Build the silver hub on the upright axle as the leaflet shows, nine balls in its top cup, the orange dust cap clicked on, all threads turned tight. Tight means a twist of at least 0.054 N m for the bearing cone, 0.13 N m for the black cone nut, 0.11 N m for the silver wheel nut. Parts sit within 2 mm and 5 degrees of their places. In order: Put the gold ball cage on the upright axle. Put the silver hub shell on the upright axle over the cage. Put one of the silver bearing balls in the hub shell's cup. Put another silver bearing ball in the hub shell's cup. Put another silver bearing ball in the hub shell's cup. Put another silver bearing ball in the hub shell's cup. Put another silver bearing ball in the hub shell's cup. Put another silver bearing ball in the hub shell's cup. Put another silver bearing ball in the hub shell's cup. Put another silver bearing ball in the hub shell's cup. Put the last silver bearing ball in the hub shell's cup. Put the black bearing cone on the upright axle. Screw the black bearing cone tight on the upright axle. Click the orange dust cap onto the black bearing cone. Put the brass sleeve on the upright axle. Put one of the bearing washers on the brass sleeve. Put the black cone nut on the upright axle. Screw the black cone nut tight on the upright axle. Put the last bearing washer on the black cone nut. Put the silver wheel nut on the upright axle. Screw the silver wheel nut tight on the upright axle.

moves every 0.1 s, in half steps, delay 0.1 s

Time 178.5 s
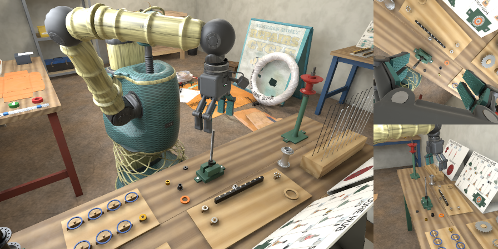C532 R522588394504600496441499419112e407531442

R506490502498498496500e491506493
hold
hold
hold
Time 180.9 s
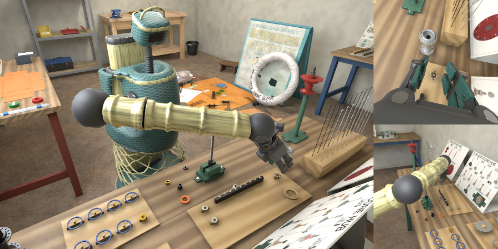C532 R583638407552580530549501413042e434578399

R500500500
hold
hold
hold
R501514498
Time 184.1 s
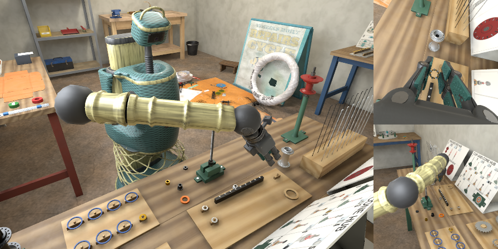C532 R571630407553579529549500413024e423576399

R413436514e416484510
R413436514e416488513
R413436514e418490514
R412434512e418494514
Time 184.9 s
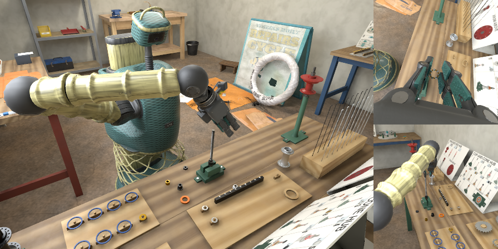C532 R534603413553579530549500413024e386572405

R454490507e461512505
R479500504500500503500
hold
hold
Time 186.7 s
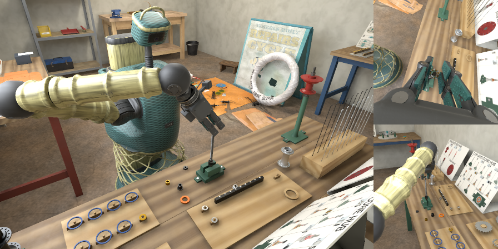C532 R524604412552580530549501413024e375576406

R502500501
hold
R500502500
R502518501
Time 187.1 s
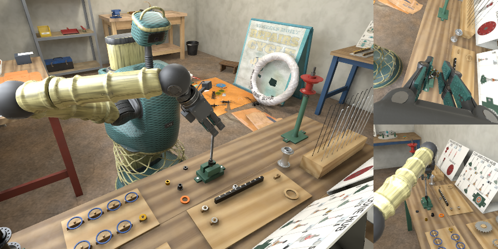C532 R524604412552580530549501413024e375576406

R502538501
R500556500
R500562500
R500564500e495528486
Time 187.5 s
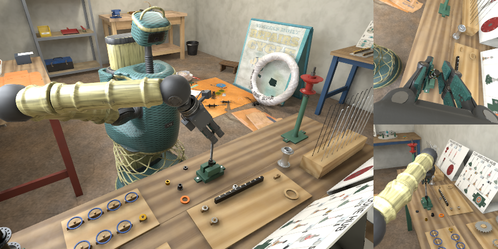C532 R524613412552580530549501413024e374578405

R500564500
R501566498
R502564501
R500554500
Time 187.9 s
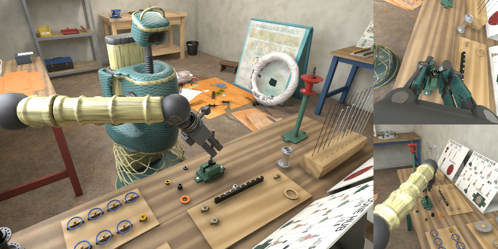C532 R524627412552580530549501413024e373583402

R500540500
R500520500
R500506500
hold
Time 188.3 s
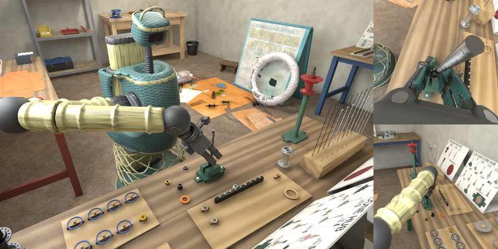C532 R524635412552580530549501413024e373586401

hold
R502500501
R502504501
R502508501
R499508502
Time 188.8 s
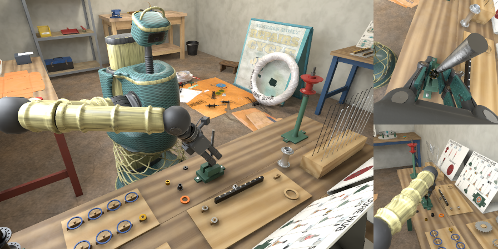C532 R524635412552580530549501413024e373586401

hold
hold
R503500500500500500512
hold
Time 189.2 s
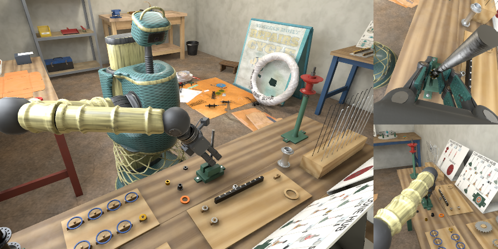C532 R524636412552580530549501413024e373586401

hold
hold
hold
R499484502
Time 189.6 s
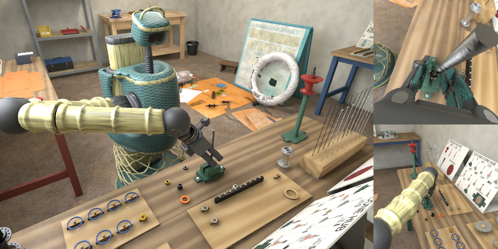C532 R524636412552580530549501413036e373586401

R499458502
R500428503e501482508
R500404503e504474511
R499394502e506466515
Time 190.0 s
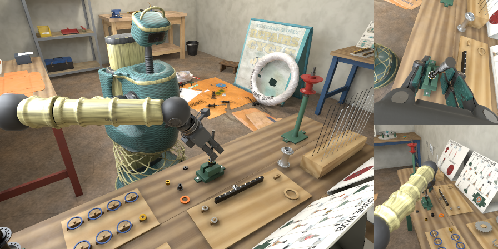C532 R524625412552580530549501413036e373584402

R500388503e509462517
R512402504500510503500e517456521
R525422504502526507532
R544458509504548511500
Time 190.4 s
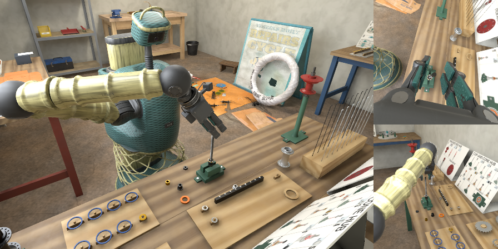C532 R524605412553580529546501411036e375576406

R563500511503570515500
R571524513504580518500
R571528513504580518500e587386578
R567528509502578517500e599418559
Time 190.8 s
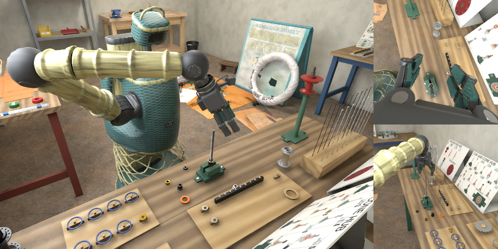C532 R538603414550586503495507400068e386555418

R565530508505578516500e611448536
R568532510505580516500e624468520
R570530511504580518500e634482513
R569530513504580518500e641478534
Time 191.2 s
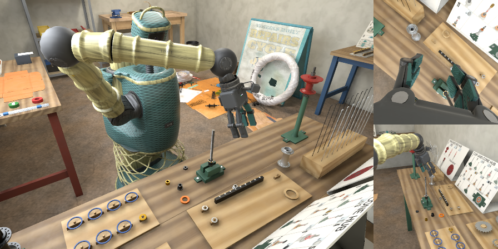C532 R552609416533592481440505420068e409542426

R570532514509582512500e639472555
R575532515515586504500e631478559
R577532515520588498500e623492550
R577534512522590494500e616506542
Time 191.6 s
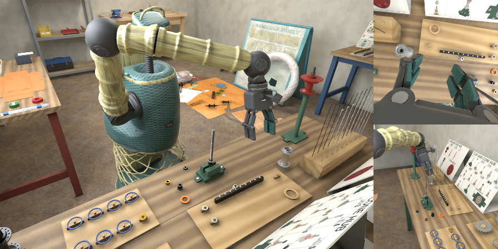C532 R565614419513596475407503464068e439538436

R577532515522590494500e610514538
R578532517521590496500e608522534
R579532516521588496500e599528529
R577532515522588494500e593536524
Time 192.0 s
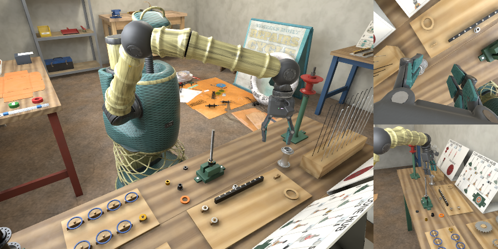C532 R582621422502599486405506530068e463540444

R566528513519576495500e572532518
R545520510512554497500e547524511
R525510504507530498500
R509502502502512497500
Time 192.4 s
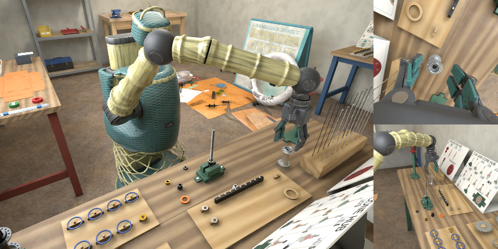C532 R596627424499600499435500576068e479547448

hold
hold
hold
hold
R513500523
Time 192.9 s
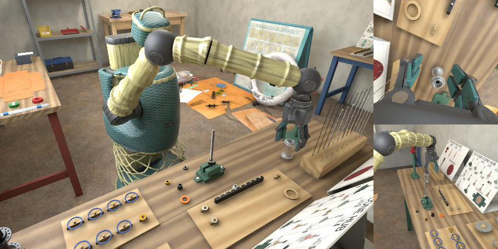C532 R597628425500600500440500580068e480548448

R526502545
R538506562
R536514564e535508527
R525532542e524512511
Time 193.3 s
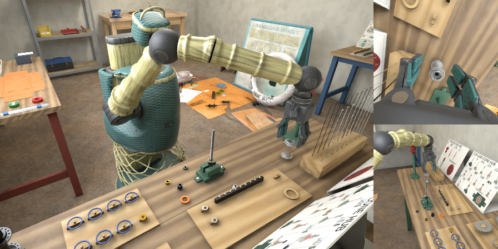C532 R602628433500600500439501580068e484548453

R509546515e514512498
R500540500e506510492
R498524499
R500510500
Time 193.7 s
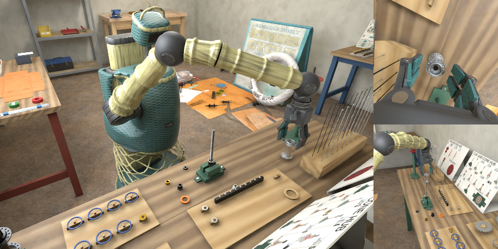C532 R605635438500600499439500580068e488550454

hold
hold
R500498500500500500469
hold
